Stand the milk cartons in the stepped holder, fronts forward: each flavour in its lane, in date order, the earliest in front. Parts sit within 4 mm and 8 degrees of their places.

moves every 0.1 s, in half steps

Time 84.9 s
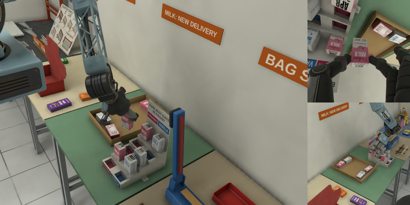C535 R485679481531582549418498556041t500469676i530595676m500534678r470598675e429537518

R524502440514532486500
R526512446512530484500
R524522456510528486500
R518532470506520490500
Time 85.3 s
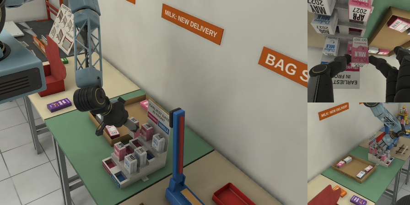C535 R491681470550573546432500573041t500469676i530595676m500534678r470598675e436548516

R510538484504512494500
R504526494
R502510498
hold
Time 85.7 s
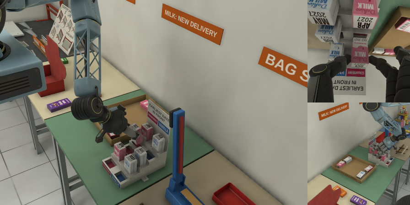C535 R493687468554571545436500577041t500469676i530595676m500534678r470598675e438555516

hold
R502504504504500492500
R504510506508500488500
R502514504508500490500
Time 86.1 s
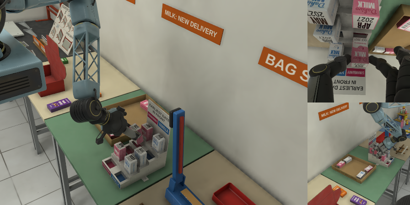C535 R493688468557567547436501577041t500469676i530595676m500534678r470598675e437559516

R502514500
R500520498
R500522498
R496516496
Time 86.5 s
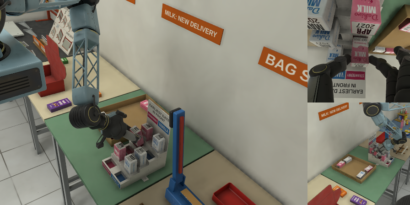C535 R493692468559565548436501577041t500469676i530595676m500534678r470598675e437564515

R494508496498500502500
R502506504492500512500
R514508512484500522500
R522512516480500526500
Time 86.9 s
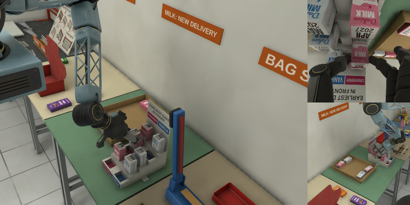C535 R494694469553572544436500577041t500469676i530595676m500534678r470598675e438559515

R522512514482500526500
R514506508488500516500
hold
R500498502498500502500
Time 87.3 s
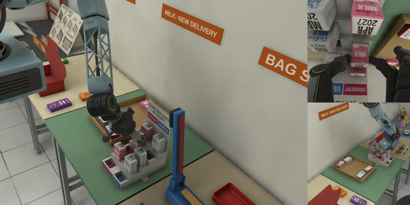C535 R497696471544581538436500577041t500470676i530595676m500534678r470598675e442550514

hold
hold
Rt500506499m500490498r500499500
Rt500502499m500496499
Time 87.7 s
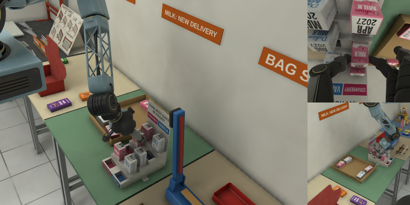C535 R497696471544582537436500577042t500469676i530595676m500534678r470597676e442549514

R498496500t500499500m500501500r500501500
Rr500501500
R498488500t500499500m500501500
R498478500500502500500
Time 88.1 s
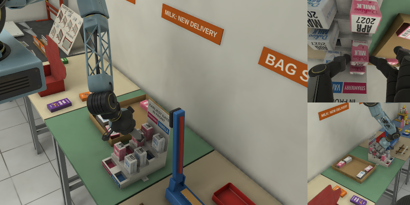C535 R496694471544582537436499577046t500467676i530595676m500536678r470598675e442548514

R498458502500504500500t500497500m500503500
R496446504498508502500t500492500i500510495m500505500r500509495
R492450514498518506500i500517491m500504500r500515491
R488464520496528508500i500517490m500501500r500519487
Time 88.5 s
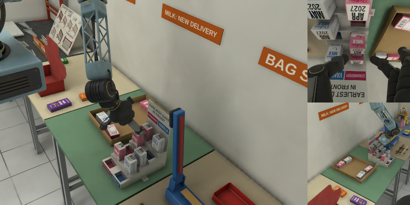C535 R495684473545583532444499583056t500461676i530607670m500540678r470608670e440535514

R486476524494534510500i500516489m500499500r500517488
R482486526494536512500t500499500i500514490m500498500r500512490
R480494526496536512500i500511492r500507494
R480500528496536512500i500506495r500504497
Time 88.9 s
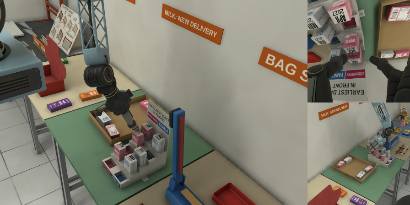C535 R491682478545588517467498594055t500460676i530623658m500538678r470623659e436520513

R480502528498536514500i500502498
R480504530498534514500i500501498r500501499
R482506528498534514500i500504496
R482510528500536514500
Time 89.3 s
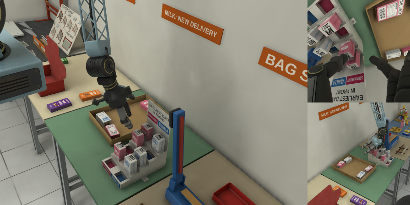C535 R487683483539592505493497600055t500460676i530621660m500538678r470624657e436511511

R480510530502536512500i500505496
R482510528502536512500i500505496
R480512528502534514500i500503497
R482512528504534514500
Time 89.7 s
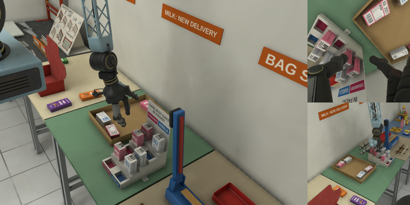C535 R483686489532595498516496599055t500460676i530624657m500538678r470624657e438508509

R482514528504536512500
R482514528504536512500i500503497
R480516528506534512500
R482516528508534512500
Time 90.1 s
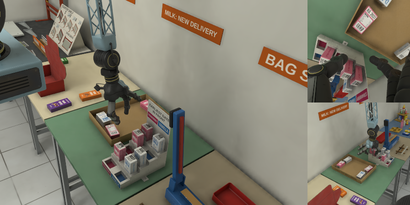C535 R479689495523597494542495591055t500460676i530622659m500538678r470624657e442508507

R482518526508536512500
R484520526508536510500
R482522524510534510500
R482522524510534508500
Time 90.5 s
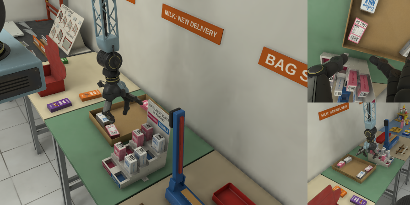C535 R475694501514599495567494574055t500460676i530622659m500538678r470624657e449510505

R482526522510536508500
R482530524510536508500
R484536522512534508500
R486542520512532506500
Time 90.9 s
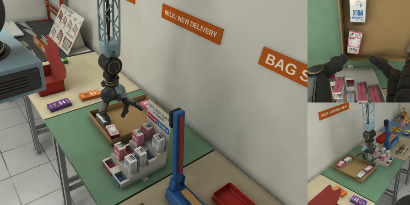C535 R471701506508600500584493554055t500460676i530622659m500538678r470624657e458515503

R490550512510526504500
R492552510508516504500
R496534504504508502500
R500512500
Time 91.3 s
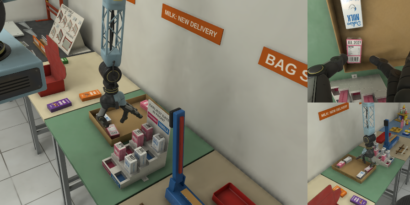C535 R470709508507600503590493544055t500460676i530622659m500538678r470624657e466524501

hold
hold
R500510502494498512500
R498522506490498524500
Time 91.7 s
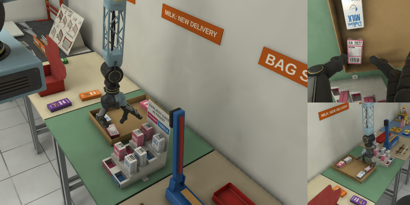C535 R469711508501600500590499544055t500460676i530622659m500538678r470624657e466525501

R498526504492498520500
R500526502
R500524500
R498522498
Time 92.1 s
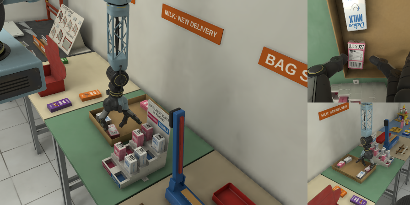C535 R469716508495600498589506545055t500460676i530622659m500538678r470624657e467531501

R502514500
R504510502
R514504506
R524500512t500498500
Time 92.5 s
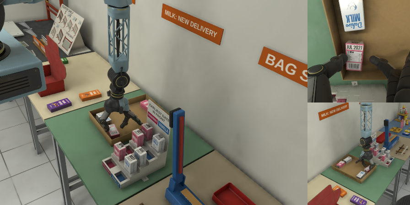C535 R471718509495600498589506545056t500459676i530622659m500538678r470624657e467533501

R532500516
R532502516
R522500512t500501500
R514498508t500502500
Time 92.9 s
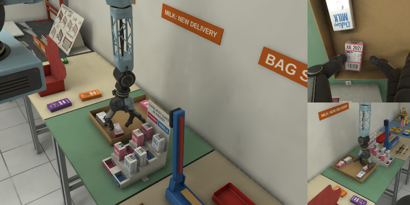C535 R476718512495600498589506545058t500458676i530622659m500538678r470624657e467534501

R506486504t500503500
R498472502502500496500
R476468510506500486500
R456472518510500478500
